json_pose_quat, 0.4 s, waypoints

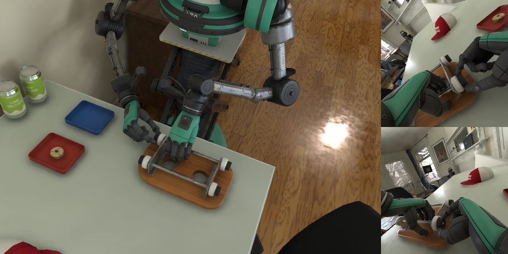R 438 32 55, 10 89 -45, 98 0 20, 14, tips 15 27 124, 15 67 125, 6 44 74, -10 40 66, -21 39 59. L 439 102 33, 0 -2 -100, -100 0 0, 22, tips 15 -29 124, 21 -66 126, 4 -66 125, -12 -66 122, -28 -68 109. Camera 1059 320 837, -66 -19 -73, -38 92 10
{"right": {"position": [0.438, 0.032, 0.055], "rotation": [0.304, -0.564, -0.637, -0.430], "gripper": 0.014, "thumb": [0.015, 0.027, 0.124], "index": [0.015, 0.067, 0.125], "middle": [0.006, 0.044, 0.074], "ring": [-0.010, 0.040, 0.066], "little": [-0.021, 0.039, 0.059]}, "left": {"position": [0.439, 0.102, 0.033], "rotation": [0.006, 0.707, -0.707, 0.007], "gripper": 0.022, "thumb": [0.015, -0.029, 0.124], "index": [0.021, -0.066, 0.126], "middle": [0.004, -0.066, 0.125], "ring": [-0.012, -0.066, 0.122], "little": [-0.028, -0.068, 0.109]}}

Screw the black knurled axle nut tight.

{"right": {"position": [0.439, 0.032, 0.054], "rotation": [0.305, -0.564, -0.636, -0.429], "gripper": 0.000, "thumb": [0.018, 0.051, 0.116], "index": [0.019, 0.045, 0.118], "middle": [0.006, 0.044, 0.071], "ring": [-0.010, 0.040, 0.064], "little": [-0.021, 0.039, 0.057]}, "left": {"position": [0.437, 0.103, 0.016], "rotation": [0.005, 0.707, -0.707, 0.001], "gripper": 0.032, "thumb": [0.015, -0.019, 0.126], "index": [0.020, -0.065, 0.126], "middle": [0.004, -0.069, 0.126]}}
